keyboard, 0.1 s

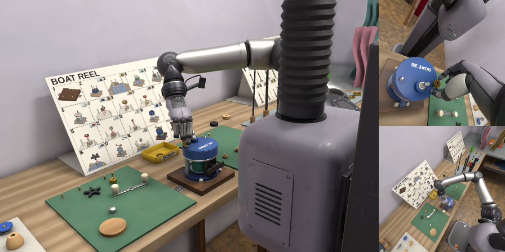R -26 318 747, 0 100 0, 20 0 -98, 13, tips 13 21 104, 13 58 105, 5 37 62, -8 34 55. Base. Camera 429, -2 35 94, 100 5 0

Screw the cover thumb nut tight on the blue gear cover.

> q11
